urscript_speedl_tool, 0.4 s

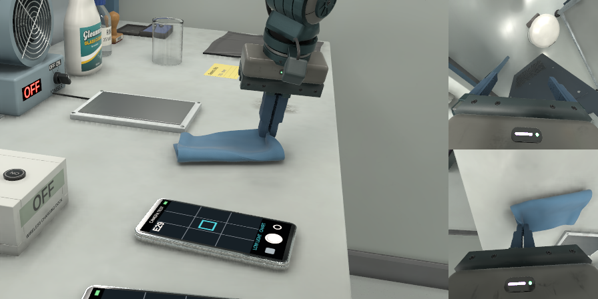R 83 277 706, -8 97 24, -99 -7 -8, 3. L 250 219 -271, 0 100 0, 58 0 -82, 110. Camera 314, 3 41 91, 100 -7 0

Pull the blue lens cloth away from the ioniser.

speedl(in_tool([-0.002, -0.004, 0.026, -0.01, 0.40, 0.03]), a=5) # right
rq_move(254) # right
speedl(in_tool([0.000, 0.000, 0.000, 0.00, 0.00, 0.00]), a=5) # left
rq_move(0) # left
